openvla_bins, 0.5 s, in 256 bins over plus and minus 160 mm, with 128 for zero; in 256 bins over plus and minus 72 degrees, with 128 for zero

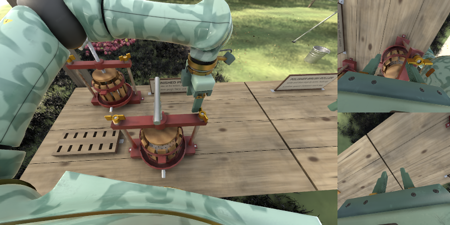R 525 -14 346, 0 59 81, -97 -19 13, 36. L 81 -42 396, 0 59 81, 12 80 -59, 69. Base. Head 9 54. Camera 1395, 0 -59 -81

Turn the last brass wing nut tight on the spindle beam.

128 128 128 128 128 128 84 162 141 119 128 128 128 158 128 128 128 128 128
